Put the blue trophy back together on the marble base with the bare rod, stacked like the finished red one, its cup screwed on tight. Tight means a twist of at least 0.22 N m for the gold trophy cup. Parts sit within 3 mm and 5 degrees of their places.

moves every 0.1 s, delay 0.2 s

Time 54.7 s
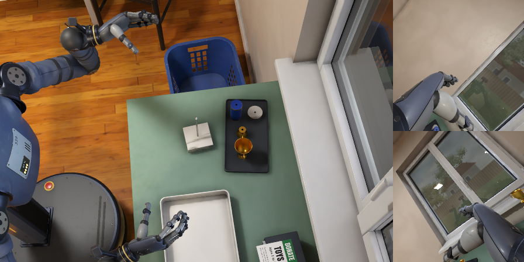C564 R468811346537497593584459465096t515488623i521606624m504606625r487607622l472604602e367856274 L453776470589506454454518413096t515512623i521394624m504394625r487393622l472396602e388853498

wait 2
Li501500500r500511501l500502501
Li502500500m501500500r500542494l502524507
Lm502500500r502564467l506554496
Li502500500r503552448l507562468
Lr502525456l504539454
Ll502512462
hold
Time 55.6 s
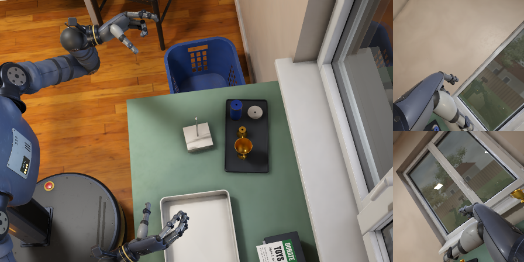C564 R468811346537497593584459465096t515488623i521606624m504606625r487607622l472604602e367856274 L453776470589506454454517413096t515512623i523395624m506394625r489456592l477449599e388853498

Lr500500495l501500494
Lr500500498l500500498 B505500500
Lr500500498l500500499 B518500500
Lr500500498 B534500500
B544500500
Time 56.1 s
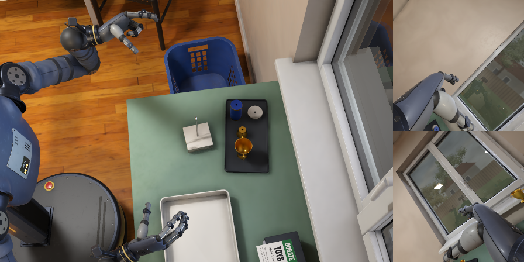C564 R468811346537497593584459465096t515488623i521606624m504606625r487607622l472604602e368856274 L453776470589506454454518413096t515512623i524395624m506394625r490461568l479461560e389853498

B547500500
Lr500499499 B541500500
B527500500
B511500500
hold
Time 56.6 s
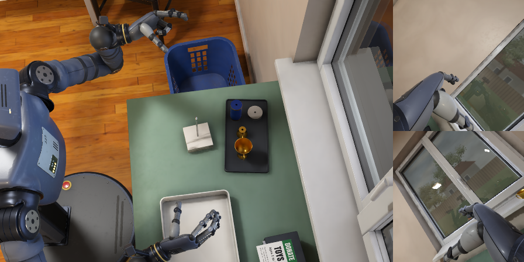C564 R490812347537497593584459465096t515488623i521606624m504606625r487607622l472604602e390856274 L475776470589506454454517413096t515512623i524395624m506394625r490461566l479461560e410853499

hold
hold
hold
hold
hold
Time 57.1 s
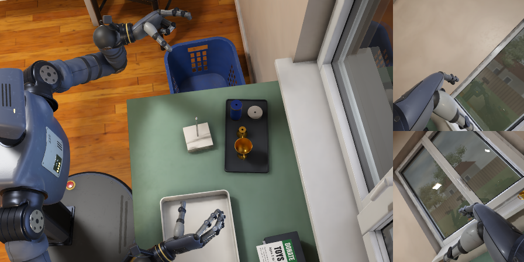C564 R493811347537497593584459465096t515488623i521606624m504606625r487607622l472604602e392856275 L478776471589506454454518413096t515512623i524395624m506394625r490460566l479461560e413853499

R499500501 L499500500t500499500i500501500m500501500
R500503503499500500500 L503504500501501501500t500491501i500512501m500509500
R501508507498499501500 L507510500502501502500t500489501i500515501m500512500
R501515515496498502500 L512518500503503505500t500485501i500513500m500512500
R501522521494497503500 L517526500505505508500t500488500i500504500m500512500
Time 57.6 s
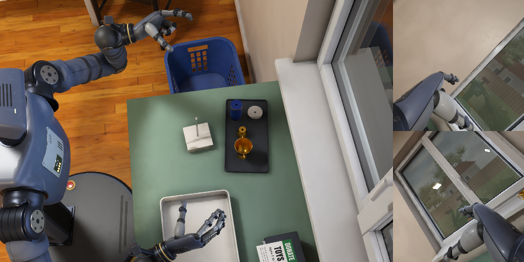C564 R494812347537497593584459465096t515488623i521606624m504606625r487607622l472604602e393856275 L479777470588507453453518414096t515510623i524398625m506396625r490460566l479461560e413853499

R501529528492496504500 L521532500508506510500t500494500i500505500m500505500
R502533533491495505500 L524536500509507512500t500495500i500504500m500505500
R502535535489494505500 L524537500510508513500t500494500i500502500
R502536534488494506500 L523537499510508513500t501481499i499506500m500508499r500500498l500500498e491494512
R502536534487494506500 L524539499510508513500t500495500i500503500m500503500r501500500l501500500
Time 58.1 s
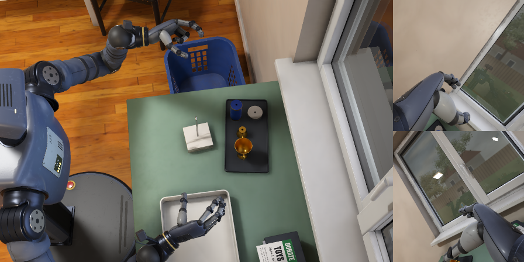C564 R494826361530511595589461476096t515488623i521606624m504606625r487607622l472604602e396858278 L489792470581526447442518420067t515494624i524413625m506411625r490460566l479461560e406856502

R502536535487494506500 L524542499509508513500t500504500i500501500m500501500r500500501
R502536535487493506500 L524544499508505511500r500500501l500500501
R502536535487493507500 L524545499507502510500
R502535535487494506500 L522546498507501511500
R502535536488494506500 L520546497508500512500
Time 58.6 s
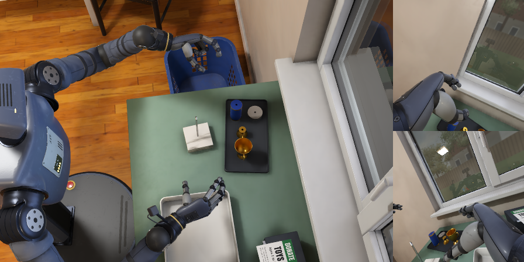C564 R493847380516536592594467497096t515488623i521606624m504606625r487607622l472604602e406860284 L502816470563554444428515433059t515489624i524416625m506415625r490460566l479461560e404854505

R502535535489494506500 L519547497509499512500
R502535534489495505500 L518548498509498513500
R502530530491496504500 L516548497508498513500
R501524524493497503500 L514547498508499512500
R500517516495498502500 L511542498507499510500e508501493
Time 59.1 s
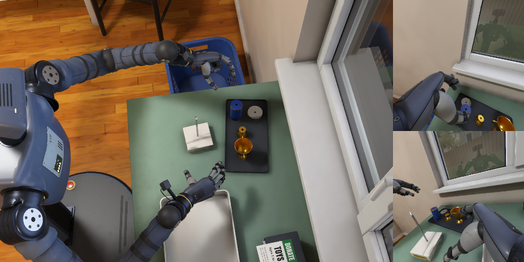C564 R493866398502555583596477513096t515488623i521606624m504606625r487607622l472604602e417863298 L512841470550572452425508434061t515491624i524415625m506415625r490460566l478461560e408855501

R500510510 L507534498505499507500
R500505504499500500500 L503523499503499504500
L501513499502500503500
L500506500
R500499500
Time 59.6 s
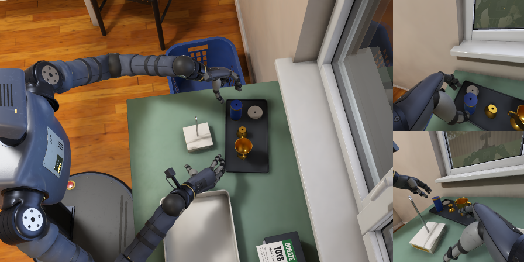C564 R493877408496563577597482519096t515488623i521606624m504606625r487607622l472604602e420864305 L517864469535585462425501433061t515491624i524415625m506415625r490460566l478461560e412857497

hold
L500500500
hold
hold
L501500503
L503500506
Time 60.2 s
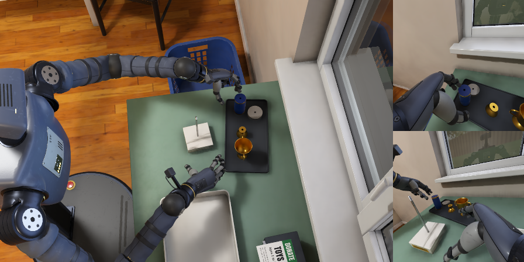C564 R493877408497563577597482519096t515488623i521606624m504606625r487607622l472604602e421864305 L517867469533587463425500433061t515491624i524415625m506415625r490460566l478461560e412857496

L506499510
L508499512
L507500510
L504500507
hold
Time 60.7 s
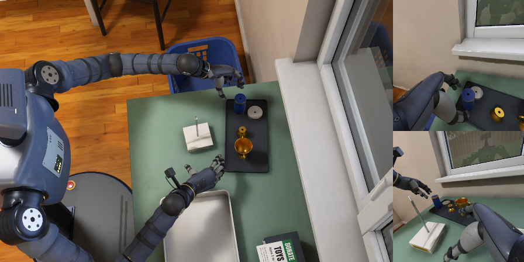C564 R493877408497563577597482519096t515488623i521606624m504606625r487607622l472604602e421864305 L520867474533587463425500433061t515491624i524415625m506415625r490460566l478461560e413856497

L501499501
hold
hold
hold
L501503499t500496500i500502500m500501500
L503508497t500488500i500505500m500505500r500500498l501500498
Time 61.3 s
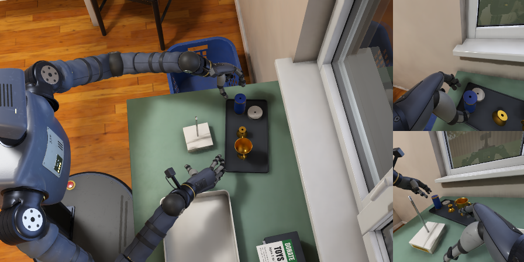C564 R493877408497563577597482519096t515488623i521606624m504606625r487607622l472604602e421864305 L521867475533587463425500433061t515491624i524415625m506415625r490460566l478461560e413855497

L507515494t500497500i500501500m500501500r500499500l501500500
L509520493t501486499i500507500m500507499r500500499l500500499
L509520491t500503500i500501500m501501500r500500501l500500501
L507519492t500498500i500504500m500504500
L505514494t499494500i500509500m500509501
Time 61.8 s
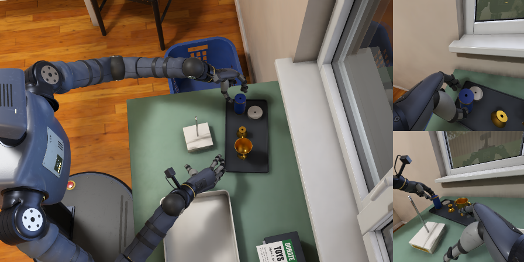C564 R493877408497563577597482519096t515488623i521606624m504606625r487607622l472604602e421864305 L524874473533587463425500434046t516481624i524420625m506420625r490460565l479461559e414857494

L503509496t500489500i500512500m500512500
L501504498t500489500i500512500m500512500
Lt501495499i499502499m500501499
Lt502481495i498508498m500506497r500500498l500500498
Lt503468488i498514495m500511494r500500497l501500497
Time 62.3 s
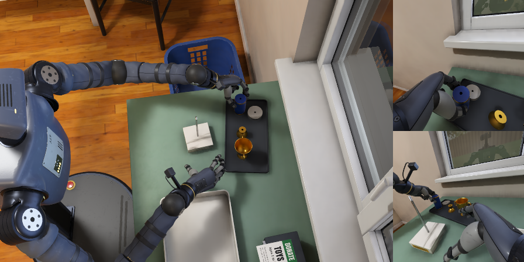C564 R493876408497563577597482519096t515488623i521606624m504606625r487607622l472604602e421864305 L526879471534586463425500433036t515479625i524428626m506428626r490460566l479461560e415859491

Lt503466487i498517495m500514494
Lt503465487i498520494m499517494r500500497l501499497
L500498500t503467488r500500497
L500493500l500500498
L500484500i497520495r500500497l500500498
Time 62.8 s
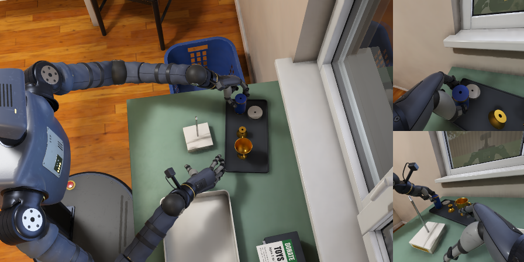C564 R493876408497563577597482519096t515488623i521606624m504606625r487607622l472604602e421864305 L526879470533587463425500433033t516476624i524427625m506428624r490460562l479460556e415859491

L500476500
L500469500t503466487r500499497l500499498
L500466500e509486505
L500468500
L500474500r499499499l500499498
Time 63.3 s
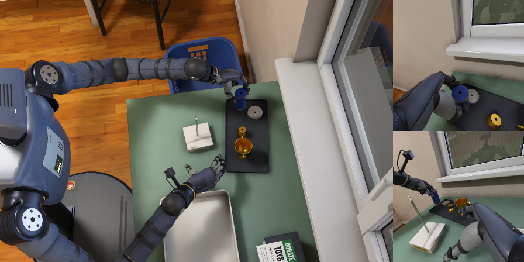C564 R493876408497563577597482519096t515488623i521606624m504606625r487607622l472604602e421864305 L526868470534587463425500433033t515476624i524427625m505429625r490460558l479460553e418856492

L500482500
L500489500
L500495500m501516495r500499499
hold
hold
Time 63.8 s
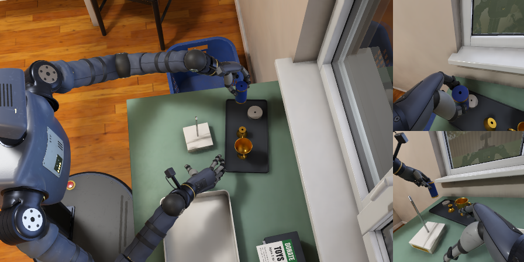C564 R493877408497563577597482519096t515488623i521606624m504606625r487607622l472604602e420864305 L526857470533587463425500433033t515476624i524427625m505428625r490458557l478459551e421851493

hold
L497496498500501499500
L494491496500502498500
L488484493501504497500
L482477489502507496500
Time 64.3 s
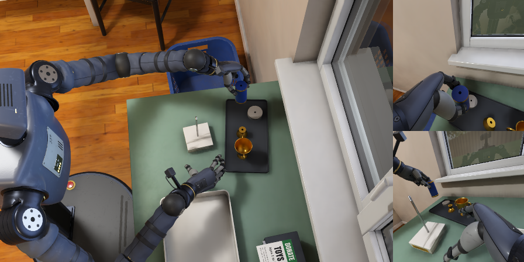C564 R493877408497563577597482519096t515488623i521606624m504606625r487607622l472604602e420864305 L526856470534586462425501434033t515476624i524427625m506428625r490458556l478459551e421851493

L475472484502511494500
L469470481503513492500
L465471478503514492500
L463473476502513494500
L465472476501506499500e501493506
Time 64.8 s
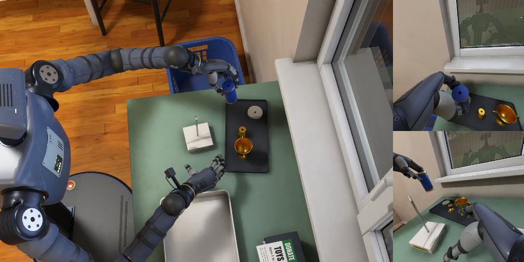C564 R493877408496563577597482519096t515488623i521606624m504606625r487607622l472604602e421864305 L513842461537584460415513449033t515476624i524427625m506428625r490458556l478459551e416851498

L467473476500499505500e514488497
L469479476499496508500e520488490
L472488478498495509500e519491487
L476499481498495509500
L481507485499496507500
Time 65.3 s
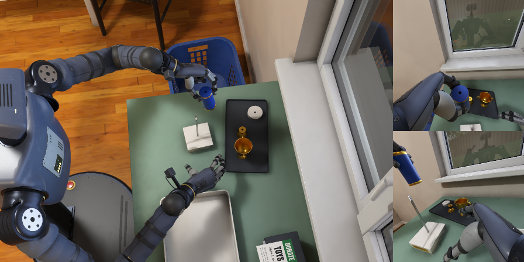C564 R493877408497563577597482519096t515488623i521606624m504606625r487607622l472604602e421864305 L495829447532586459413510452033t515476624i524427625m506428625r490458556l478459551e418847499

L487509490500497505500e502501497
L492507494e499497503
L496504497e499496506
L499502499499500501500e499495506
L500501500
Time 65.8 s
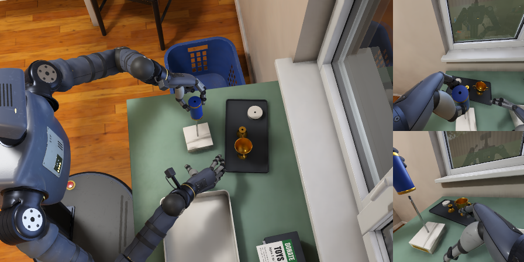C564 R493877408497563577597482519096t515488623i521606624m504606625r487607622l472604602e420864305 L487832441527588460415501447033t515476624i524427625m506428625r490458556l478459551e422847496

hold
hold
hold
L500502499502500501500
L500505499503500502500
L499509499
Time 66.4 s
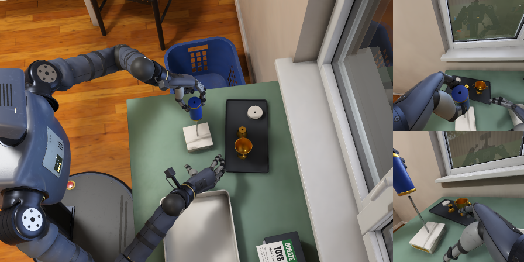C564 R493877408497563577597482519096t515488623i521606624m504606625r487607622l472604602e420864305 L487833441526587459415500447033t515476624i524427625m506428625r490458556l478459551e421845498

L499514499
L500521500
L500527500
L500535500
L500542500
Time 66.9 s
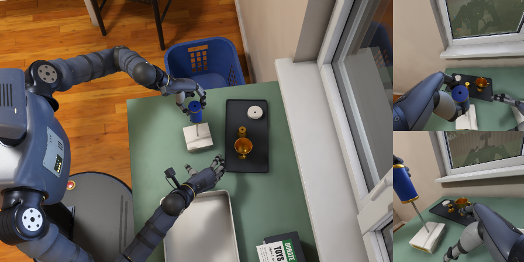C564 R493877408497563577597482519096t515488623i521606624m504606625r487607622l472604602e420864305 L487838441524589461415500447033t515476624i524427625m506428625r490458556l478459551e419848498

L500546500
L499545500e477514506
L499539500e481510505
L500532500t505466487m499517494r500499499e485509502
L500522500
